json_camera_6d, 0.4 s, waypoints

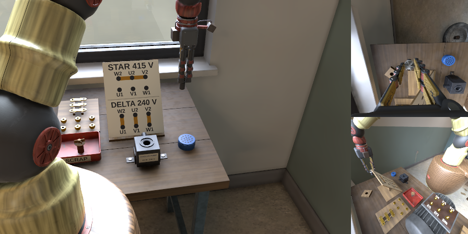R 26 -146 1184, -5 80 59, 23 59 -78, 29. Base. Camera 718, 5 -81 -58
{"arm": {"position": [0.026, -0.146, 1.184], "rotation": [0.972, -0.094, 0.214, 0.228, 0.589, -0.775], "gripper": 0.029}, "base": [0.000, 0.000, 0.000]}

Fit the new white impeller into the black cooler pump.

{"arm": {"position": [0.020, -0.066, 1.077], "rotation": [0.944, -0.151, 0.293, 0.326, 0.564, -0.759], "gripper": 0.019}, "base": [0.000, 0.000, 0.000]}
